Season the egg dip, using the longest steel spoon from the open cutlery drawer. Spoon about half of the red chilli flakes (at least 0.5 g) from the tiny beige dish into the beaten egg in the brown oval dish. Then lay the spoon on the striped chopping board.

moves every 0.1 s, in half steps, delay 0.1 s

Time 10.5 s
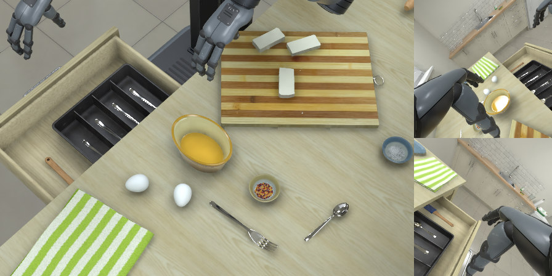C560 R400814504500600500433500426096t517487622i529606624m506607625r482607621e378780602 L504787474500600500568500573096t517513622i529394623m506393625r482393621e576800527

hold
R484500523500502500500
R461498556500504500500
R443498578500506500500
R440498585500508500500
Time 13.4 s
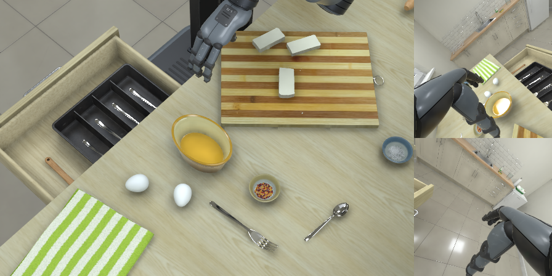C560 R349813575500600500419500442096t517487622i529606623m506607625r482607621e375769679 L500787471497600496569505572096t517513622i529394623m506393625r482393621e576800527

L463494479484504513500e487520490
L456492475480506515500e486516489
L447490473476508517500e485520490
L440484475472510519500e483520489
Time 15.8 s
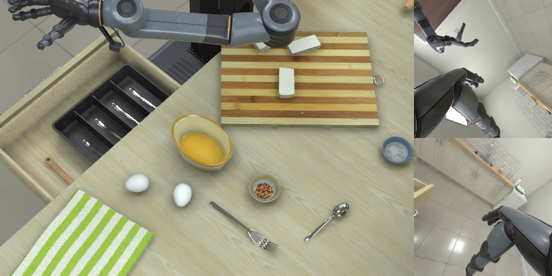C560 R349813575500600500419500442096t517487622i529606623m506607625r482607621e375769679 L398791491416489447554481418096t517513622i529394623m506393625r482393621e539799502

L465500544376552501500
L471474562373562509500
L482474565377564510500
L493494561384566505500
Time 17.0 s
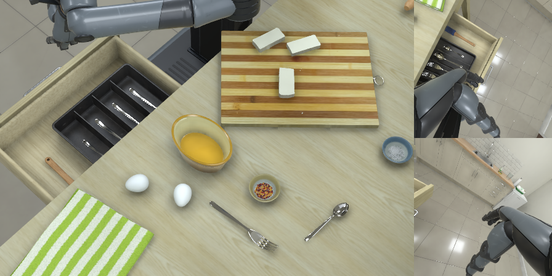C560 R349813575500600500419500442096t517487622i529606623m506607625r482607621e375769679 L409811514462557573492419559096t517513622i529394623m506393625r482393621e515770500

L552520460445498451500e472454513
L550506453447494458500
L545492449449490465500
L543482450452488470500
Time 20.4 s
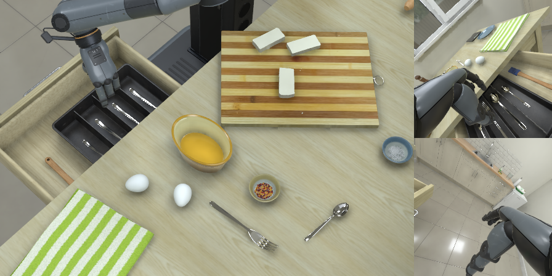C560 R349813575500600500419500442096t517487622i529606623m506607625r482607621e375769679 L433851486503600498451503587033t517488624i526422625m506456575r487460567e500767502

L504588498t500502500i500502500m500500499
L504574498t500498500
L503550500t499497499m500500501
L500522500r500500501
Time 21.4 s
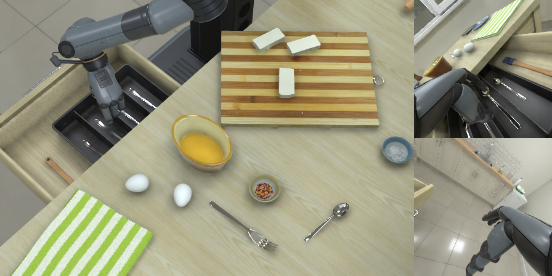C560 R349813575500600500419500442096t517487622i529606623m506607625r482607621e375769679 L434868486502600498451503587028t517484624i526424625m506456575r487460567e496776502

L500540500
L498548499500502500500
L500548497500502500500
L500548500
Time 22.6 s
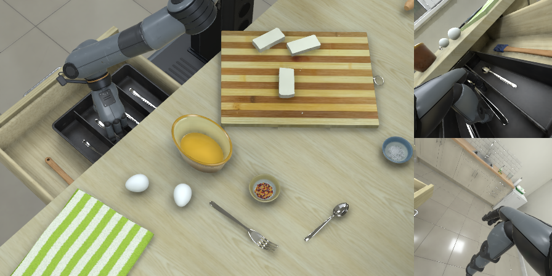C560 R349813576500600500419500442096t517487622i529606623m506607625r482607621e375769679 L433889486502600498452503588027t517484624i526424625m506456575r487460567e490788503

hold
L505502497500502500500t500495500i499506500
L509500492500506500500
L512500489498508499500i500506500
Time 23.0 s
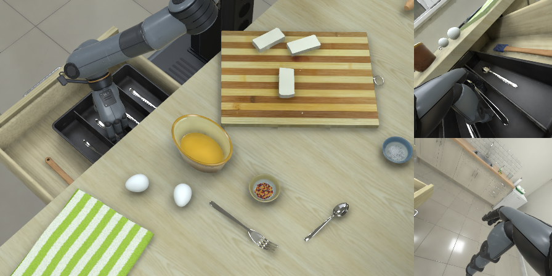C560 R349813576500600500419500442096t517487622i529606623m506607625r482607621e375769679 L434889485502600498454503589023t517481624i526428625m506456575r487460567e492788503

L513500490498508499500t500496500i499506500
L513500490501508498500t500496500i499506500
L513500487501510498500t500496500i500506500
L512500489500512500500t500495500i500507500
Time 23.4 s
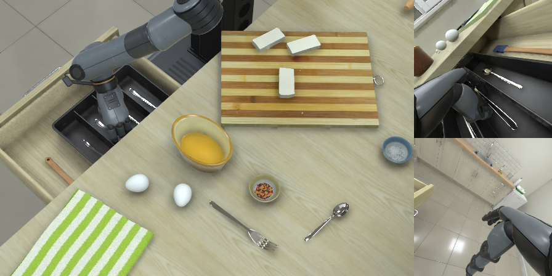C560 R349813575500600500419500442096t517487622i529606623m506607625r482607621e375769679 L437889482503600498460503592015t517477624i525435625m506456575r487460567e495786502

L512500492500512500500t500495500i500507500
L509500492500512500500t500495500i500507500
L508500493498514499500t500495500i500507500
L505500494498512499500t500495500i499507500
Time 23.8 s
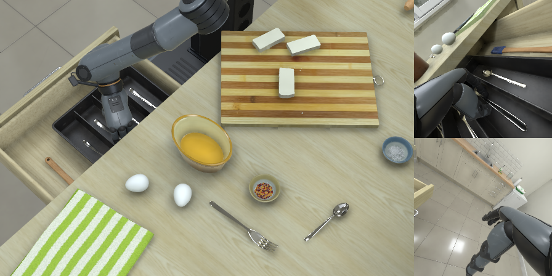C560 R349813575500600500419500442096t517487622i529606623m506607625r482607621e375769679 L439889481503600497469503595006t517472624i524442626m506456575r487460567e498785501

L504500495500510500500t500494500i500507499
L502500497500510500500t500498499i500504498
L502500497500508500500t501495498i500506497m500500498r500500498
L501500498500506500500t501495498m500500497r500500497
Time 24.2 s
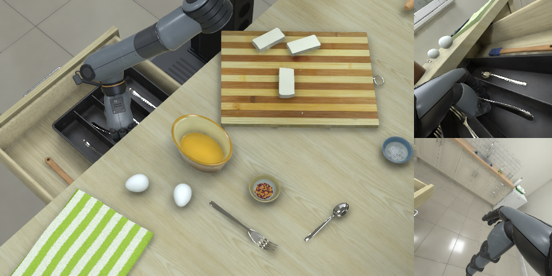C560 R349813575500600500419500442096t517487622i529606623m506607625r482607621e375769679 L439889480502600497476503597000t517468623i524449624m506456575r487460567e499784500

L500500500500506500500i499504499
Lm500500497r500500497
Lt500498500m500500497r500500497
Li500503499m500500497
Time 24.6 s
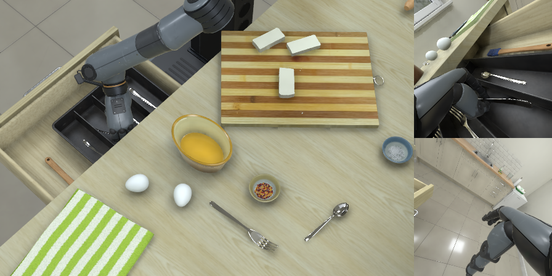C560 R349813575500600500419500442096t517487622i529606623m506607625r482607621e375769679 L439889480502600497479503598000t517466623i524451624m506456571r487459563e500783500

Lt500497500m500500497r500500497
Li500503499m500500497r500499498
hold
Lt500497499i500503499r500499499
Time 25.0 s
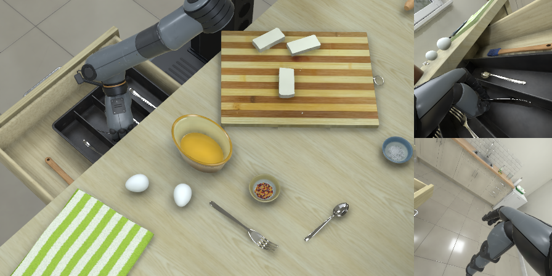C560 R349813575500600500419500442096t517487622i529606623m506607625r482607621e375769679 L439889480502600497479503598000t517466623i524451624m506456567r487459560e500783500

Lt500497499
hold
hold
L498500503i500503499
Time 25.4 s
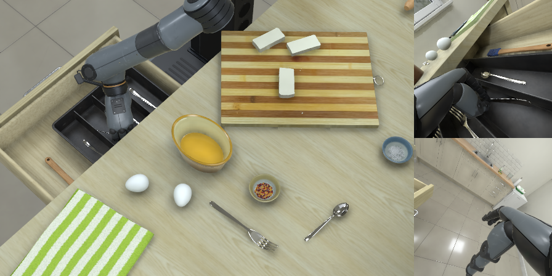C560 R349813575500600500419500442096t517487622i529606623m506607625r482607621e375769679 L439889480502600497479503598000t516465623i524452624m506456567r487458560e500783500

L494500508
L488498511
L486498512
L486500512
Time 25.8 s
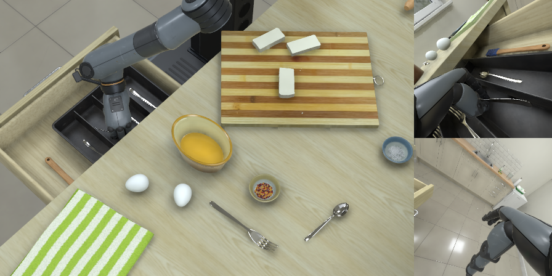C560 R349813575500600500419500442096t517487622i529606623m506607625r482607621e375769679 L437889482502600497479503598000t516465623i524452624m506456567r487458560e498784501

L487500513e481498505
L488500511
L492498507
hold
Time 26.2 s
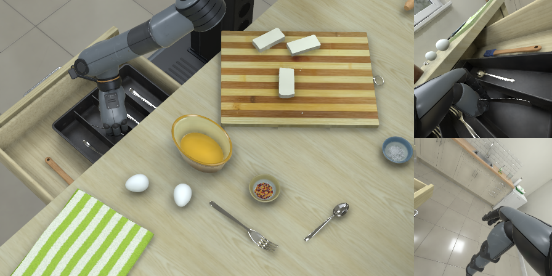C560 R349813575500600500419500442096t517487622i529606623m506607625r482607621e375769679 L435889484502600497479503598000t516465623i524452624m506456567r487458560e495784501

hold
L500500500
hold
Li500502500
L500500500500496500500t500499500i500501500
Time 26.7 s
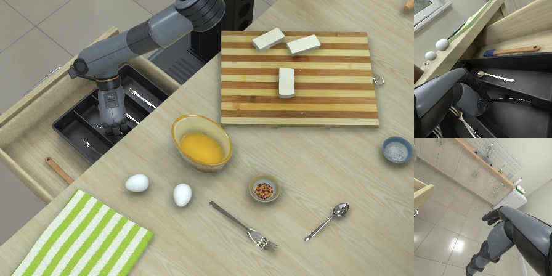C560 R349813575500600500419500442096t517487622i529606623m506607625r482607621e375769679 L435889484502600497479503598000t516465623i524452624m506456567r487458560e495784501

L502498501500492500500t500501500i500499500
L502498501500486500500t500502500
L504498498500484500500t500502500i500498500
L509500495500486500500t500503500i500497500
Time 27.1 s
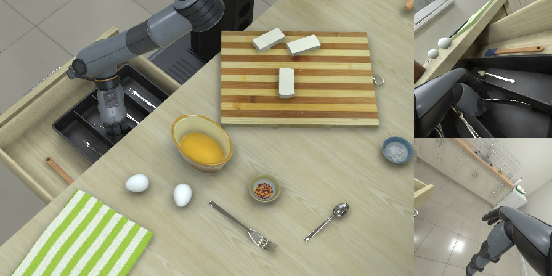C560 R349813575500600500419500442096t517487622i529606623m506607625r482607621e375769679 L435888484503600497471503596000t516467623i524451624m506456567r487458560e494785502

L515500491500490500500t500504500i500495500
L516500490500494500500
L517500488
L513500490500502500500
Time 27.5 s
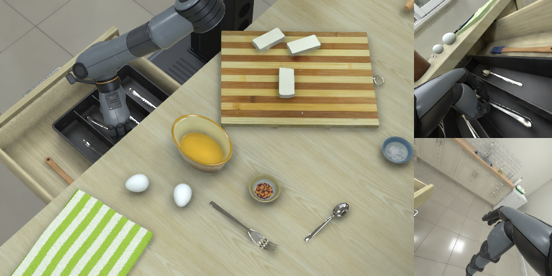C560 R349813575500600500419500442096t517487622i529606623m506607625r482607621e375769679 L438888482503600498465503594003t516471623i524446624m506456567r487458560e496784501

L509500492500504500500
Li500501500
L501498498
hold
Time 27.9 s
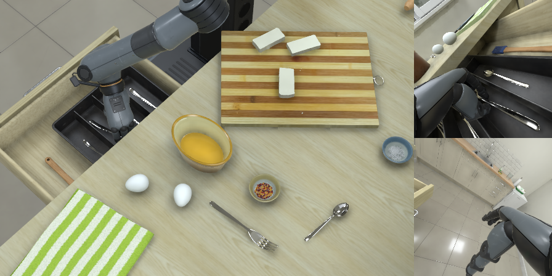C560 R349813575500600500419500442096t517487622i529606623m506607625r482607621e375769679 L439888481503600498467503594003t516471623i524446624m506456567r487458560e497784501

hold
Lt501502500i501496500m500500501r500500501
Lt501504500i501491500m500500504r500501504
Lt501504501i501490501m500500506r500501505
Lm500500506r500501505
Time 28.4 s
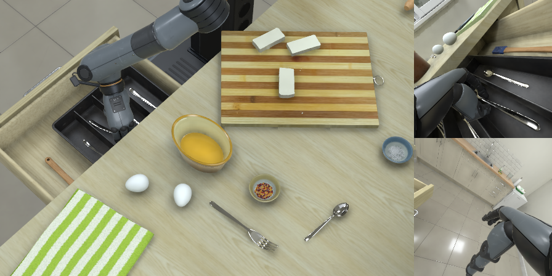C560 R349813575500600500419500442096t517487622i529606623m506607625r482607621e375769679 L439888481503600498467503594008t516473623i525441624m506456569r487459562e497784501

Lt500500501
Lt500497500m500500502r500500502
Li500499500m500500501
Lr500500501
hold
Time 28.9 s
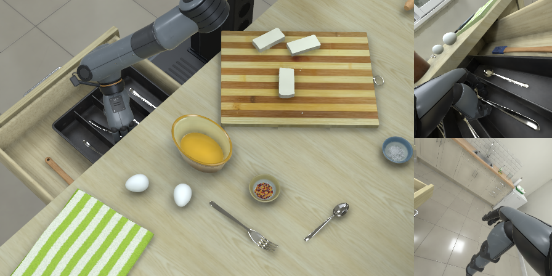C560 R349813575500600500419500442096t517487622i529606623m506607625r482607621e375769679 L439888481503600498467503594010t517473624i525436625m506456574r487459566e497784501

hold
L504500498498498499500
L507500495497496498500
L508500493495498496500
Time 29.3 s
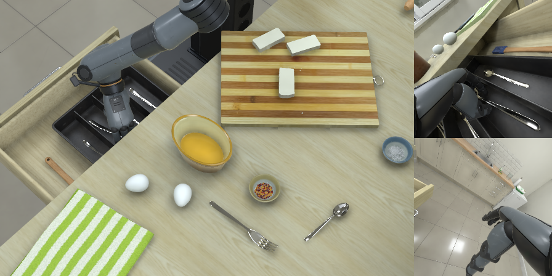C560 R349813575500600500419500442096t517487622i529606623m506607625r482607621e375769679 L440888480503600497466504594010t517472624i525435625m506456574r487460566e497784501

L509500492497500495500
L510500490498500496500
L509500492
L507500495498500499500
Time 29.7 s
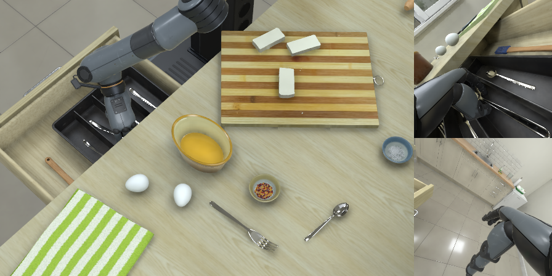C560 R349813575500600500419500442096t517487622i529606623m506607625r482607621e375769679 L442888478506600495465507594010t517472624i525435625m506456574r487460566e497784501

hold
hold
L497500500500504500500t500497500i500503500
L497500500500508500500t500495500i499505500
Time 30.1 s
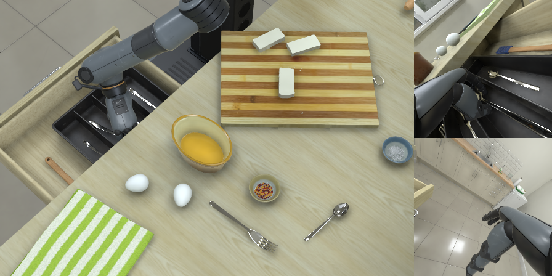C560 R349813575500600500419500442096t517487622i529606623m506607625r482607621e375769679 L442888478507600494466508594010t517472624i525435625m506456574r487460566e497784501

L498500499500510500500
L498500499501512498500t500495500i499506500
L499500502503512500500t500496500i499506500
L500500500502510501500t500496500i499506500
